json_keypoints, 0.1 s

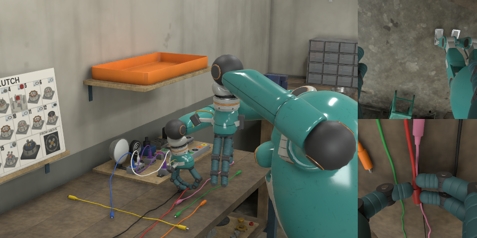R 444 -155 34, -17 -13 -98, 94 -32 -12, 4, tips 0 -13 130, 12 6 131, -12 10 131. L 232 371 325, 0 0 -100, 0 -100 0, 126, tips 0 75 145, 12 -74 147, -12 -74 147. Base. Camera 58 1482 752, 24 -93 -26, -97 -25 0
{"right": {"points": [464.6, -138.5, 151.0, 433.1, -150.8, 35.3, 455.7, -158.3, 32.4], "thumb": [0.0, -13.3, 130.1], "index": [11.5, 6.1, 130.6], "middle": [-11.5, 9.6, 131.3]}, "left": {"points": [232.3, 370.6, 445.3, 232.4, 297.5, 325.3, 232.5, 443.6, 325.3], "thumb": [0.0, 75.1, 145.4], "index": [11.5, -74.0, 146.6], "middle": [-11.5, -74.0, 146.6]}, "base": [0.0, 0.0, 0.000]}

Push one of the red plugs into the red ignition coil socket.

{"right": {"points": [478.6, -142.5, 161.0, 448.8, -155.4, 45.0, 467.6, -161.7, 42.6], "thumb": [0.0, -6.8, 126.6], "index": [11.5, 1.6, 127.9], "middle": [-11.5, 4.4, 128.7]}, "left": {"points": [232.5, 370.3, 445.2, 232.5, 297.3, 325.2, 232.7, 443.4, 325.2]}, "base": [-0.1, -0.1, 0.000]}
